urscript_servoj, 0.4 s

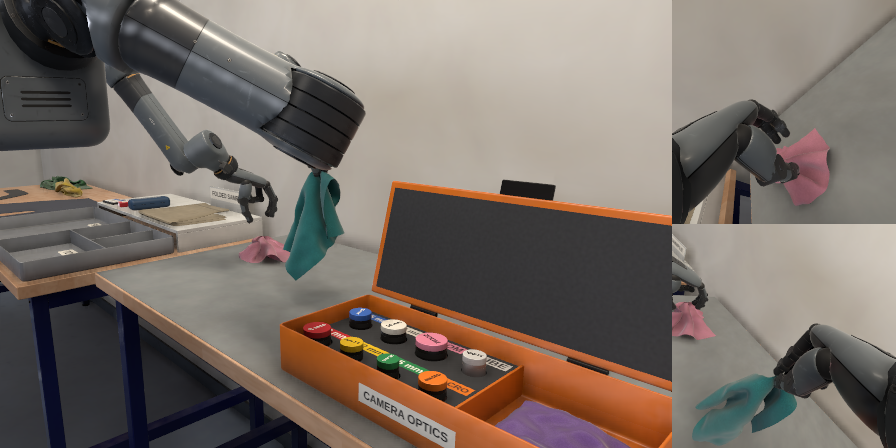R joints 34 55 -51 129 18 -67 61, 549 -79 282, 23 7 -97, 93 27 24, 0, tips 16 35 124, 24 49 124, 6 49 124, -14 43 56. L joints 85 64 -131 94 -9 -23 133, 628 246 127, 15 -2 -99, -98 11 -15, 42, tips 17 -18 123, 26 -76 124, 6 -76 125, -13 -40 67. Torso joints 821. Camera -159 -885 397, 67 71 -21, 73 -68 0
servoj([0.5988, 0.9666, -0.8951, 2.2536, 0.3184, -1.1663, 1.0676]) # right
rq_move(255) # right
set_thumb([0.016, 0.035, 0.124]) # right
set_index([0.024, 0.049, 0.124]) # right
set_middle([0.006, 0.049, 0.124]) # right
set_ring([-0.014, 0.043, 0.056]) # right
servoj([1.4802, 1.1220, -2.2854, 1.6448, -0.1519, -0.3934, 2.3222]) # left
rq_move(144) # left
set_thumb([0.017, -0.018, 0.123]) # left
set_index([0.026, -0.076, 0.124]) # left
set_middle([0.006, -0.076, 0.125]) # left
set_ring([-0.013, -0.040, 0.067]) # left
set_torso([0.821])

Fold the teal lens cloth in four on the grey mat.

servoj([0.7699, 0.6316, -1.0181, 1.9531, 0.1603, -1.3717, 1.2265]) # right
set_thumb([0.019, 0.055, 0.117]) # right
set_index([0.023, 0.040, 0.121]) # right
set_middle([0.006, 0.043, 0.120]) # right
set_ring([-0.013, 0.042, 0.057]) # right
servoj([1.4794, 1.1223, -2.2847, 1.6459, -0.1531, -0.3941, 2.3228]) # left
rq_move(143) # left
set_ring([-0.013, -0.041, 0.067]) # left
